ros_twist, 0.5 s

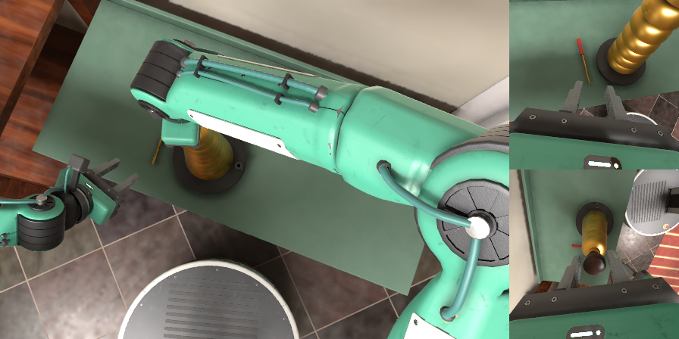R 542 12 344, 1 0 -100, -100 -5 -1, 43. L 473 165 156, 54 -35 -77, -56 -83 0, 38. Base. Camera 368 -99 1081, 14 1 -99, 9 -100 1

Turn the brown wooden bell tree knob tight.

right_twist: {linear: {x: -0.001, y: -0.001, z: -0.001}, angular: {x: 0.00, y: 0.00, z: 1.38}}
right_gripper: {position: 0.043}
left_twist: {linear: {x: 0.000, y: 0.000, z: 0.000}, angular: {x: 0.00, y: 0.00, z: 0.00}}
left_gripper: {position: 0.038}
cmd_vel: {linear: {x: 0.000, y: 0.000}, angular: {z: 0.000}}
